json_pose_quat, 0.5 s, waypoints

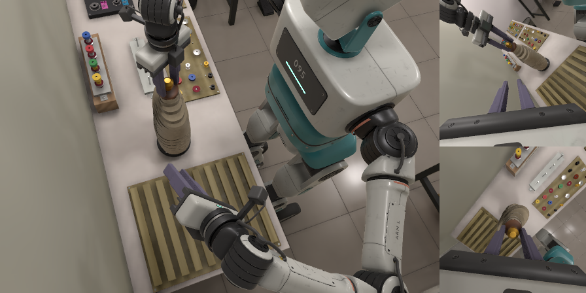R 431 -131 335, 0 0 -100, -86 -51 0, 42. L 499 125 404, 15 -82 -55, -62 35 -70, 25. Base. Camera 553 338 1057, -23 -33 -92, -92 39 8
{"right": {"position": [0.431, -0.131, 0.335], "rotation": [0.001, 0.868, -0.497, -0.001], "gripper": 0.042}, "left": {"position": [0.499, 0.125, 0.404], "rotation": [0.097, 0.327, -0.817, 0.465], "gripper": 0.025}, "base": [0.000, 0.000, 0.000]}

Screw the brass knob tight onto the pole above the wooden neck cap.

{"right": {"rotation": [0.002, 1.000, 0.030, -0.001]}, "left": {"position": [0.500, 0.125, 0.404]}}
